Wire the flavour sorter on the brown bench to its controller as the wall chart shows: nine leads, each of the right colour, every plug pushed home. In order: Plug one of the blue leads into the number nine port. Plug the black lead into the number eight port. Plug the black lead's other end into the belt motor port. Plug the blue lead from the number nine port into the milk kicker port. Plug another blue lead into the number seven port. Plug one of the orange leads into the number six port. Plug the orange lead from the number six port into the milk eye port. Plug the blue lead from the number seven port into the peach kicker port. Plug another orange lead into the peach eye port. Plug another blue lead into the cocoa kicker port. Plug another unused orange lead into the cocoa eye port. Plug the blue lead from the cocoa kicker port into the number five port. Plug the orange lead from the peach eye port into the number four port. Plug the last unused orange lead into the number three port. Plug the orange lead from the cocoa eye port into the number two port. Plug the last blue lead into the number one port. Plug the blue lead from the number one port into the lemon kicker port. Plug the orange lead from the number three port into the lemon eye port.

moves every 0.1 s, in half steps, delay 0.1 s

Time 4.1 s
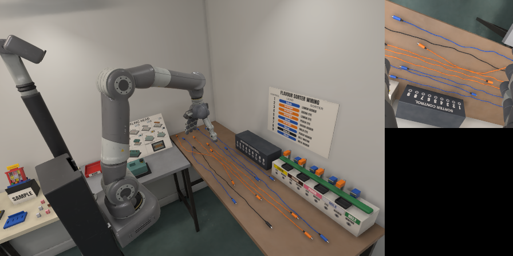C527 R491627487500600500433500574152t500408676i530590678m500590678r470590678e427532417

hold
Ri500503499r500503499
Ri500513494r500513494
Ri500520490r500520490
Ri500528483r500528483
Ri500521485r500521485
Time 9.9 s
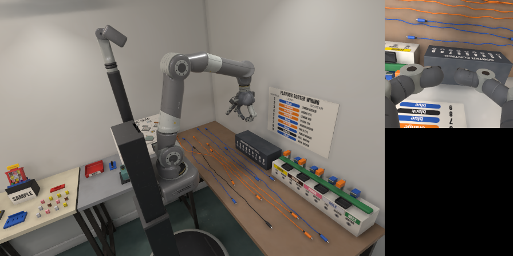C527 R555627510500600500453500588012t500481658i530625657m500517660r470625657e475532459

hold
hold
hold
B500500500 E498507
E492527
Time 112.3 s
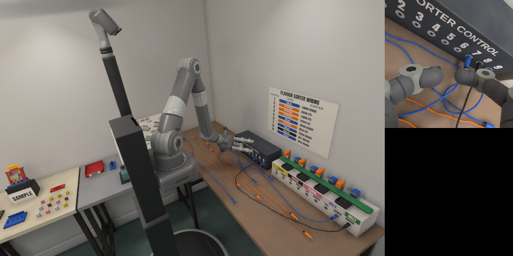C527 R546688532570566527565458437012t500481658i530625657m500517661r470624657e485544509

R439494568496466515500
R440502573498464514500
R443508571501462513500
R445514570501462511500
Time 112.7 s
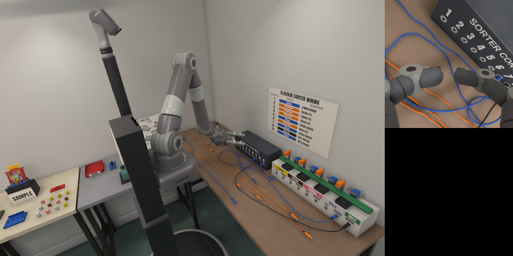C527 R532686547553574541583464458012t500481658i530625657m500517661r470624657e482538504

R450518569503464511500
R451522569505464512500
R454526568507462510500
R454528566507462510500
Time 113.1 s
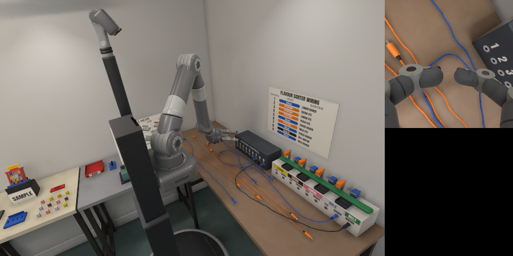C527 R520690563534577554594471482012t500481658i530625657m500517661r470624657e488540504

R457530563509464511500
R459532563513464512500
R462534560515466513500e575562498
R467536557515466513500
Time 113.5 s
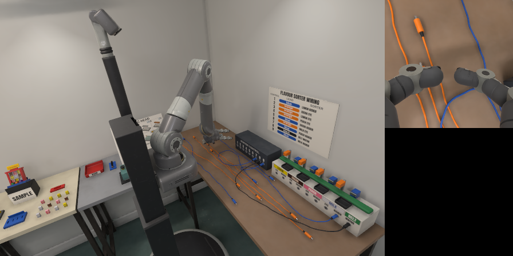C527 R510696578512575565597477507012t500481658i530625657m500517661r470624657e501550504

R471538552513468512500
R480536542513474512500
R491522524
R498508506503496503500
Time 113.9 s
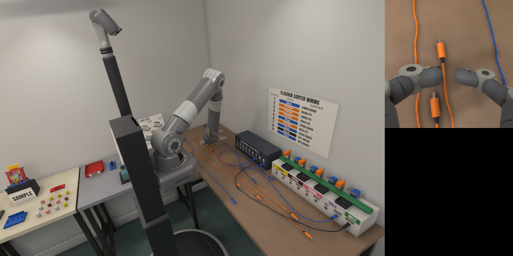C527 R503704589491568572595483528012t500481658i530625657m500517661r470624657e516564504

R498500499
hold
hold
hold
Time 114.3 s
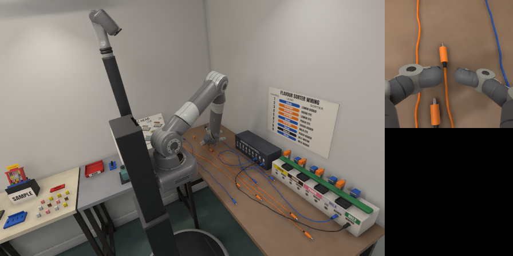C527 R502705590489567573594484529012t500481658i530625657m500517661r470624657e518567503

R496514515492498498500
R491528531482494497500
R489532540478494496500
R490530535481496495500
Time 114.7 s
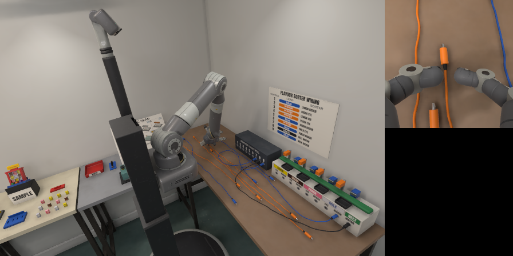C527 R501708593488572569594485532012t500481658i530625657m500517661r470624657e516568506

R492526523485498496500
R497522512488500497500m500499499
R499514504t500502499i500499501m500496498r500499501
R500508500499502498500t500502500i500499500m500498499r500501500
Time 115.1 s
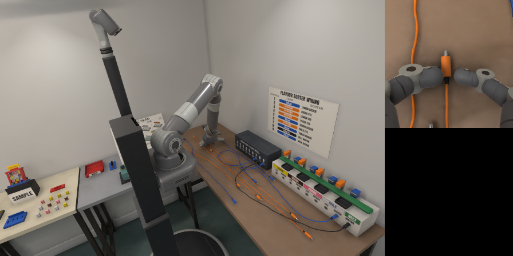C527 R500714599489580559592487536012t500481658i530625657m500517660r470624657e512571512

R506502502502508499500t500502499i500499501m500497498r500499501
R509500505504514501500t500504498i500496504m500494497r500494505
R513500504508518502500t500501501i500503497m500500501r500499500
R512500503513516504500t500501500i500502498m500499500r500503498e486504515
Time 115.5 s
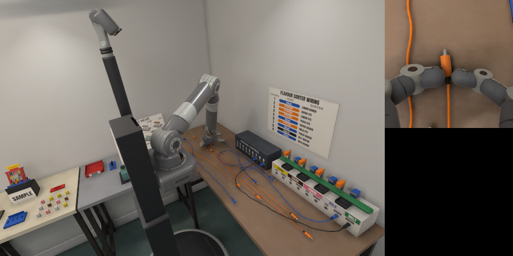C527 R501715599492579560594486530006t500483657i530622660m500512658r470621660e509571515

R508504500522508504500t500503499i500497502m500497499r500501499e510520503
R502506499529500502500i500492506m500495498r500496503e534536491
Rt500505498m500492497r500492506
R501504498506500500500t500506497i500492506m500491496r500492506
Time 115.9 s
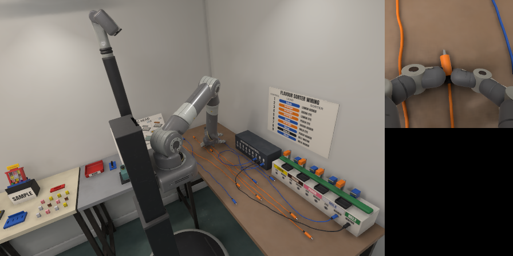C527 R503715600495569572596485522005t500484657i530619661m500512659r470619662e510575516

R499504502i500492505m500493497r500492506
R498504501501500502500t500505498i500492505r500492506
Ri500492505m500494497r500492505
Rt500506498i500492505m500493497r500492505
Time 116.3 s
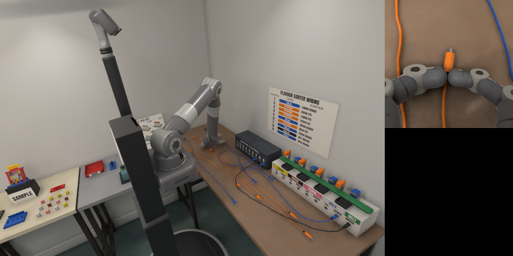C527 R503715600495567574596484521000t500486657i530609668m500509658r470615665e511576516

R498504499i500492504m500492497r500492505
Ri500492504r500492505
Rt500506497i500493504r500492505
hold
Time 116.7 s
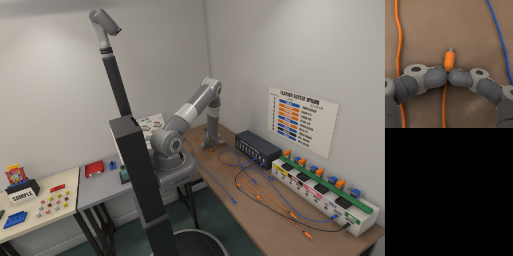C527 R503715600495567574596483521000t500486657i530600673m500509659r470613666e511576516

Rm500491496r500492505
Rt500503498i500506497m500496497r500497502
R498502501t500498500i500517490m500503500r500505496
Rt500494501i500523485m500509501r500512491
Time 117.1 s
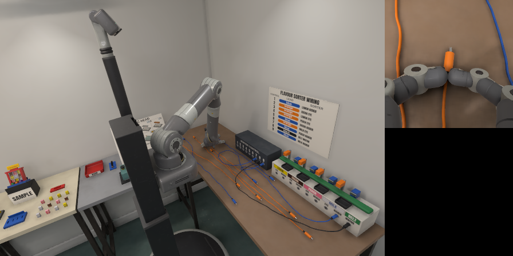C527 R503715600495567574596483521000t500486658i530597676m500509659r470612667e511576516

R498502501499502504500t500493501i500519487m500510502r500512491
R501502504498516501500i500513490m500507501r500509492
R501500511498528499500t500497500i500508494r500502498
R499500510498520499500r500501499
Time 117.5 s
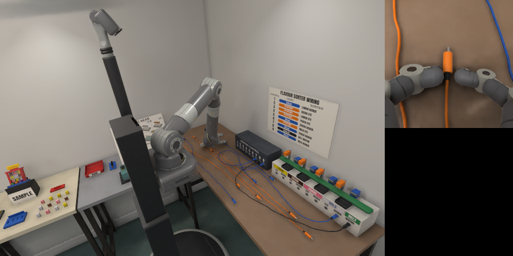C527 R503716600498568574597485516014t500481658i530620660m500518660r470624657e510576517

Rr500503497
hold
Rt500505500m500496500r500502498
R498500499m500495500
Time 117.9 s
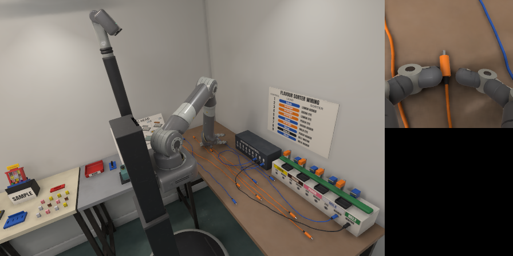C527 R504716601505568573598485508016t500479658i530625657m500519660r470623659e506575520

Rm500495500
Rt500504500m500495500
R500500500t500503500m500495500
Rt500499500m500499500
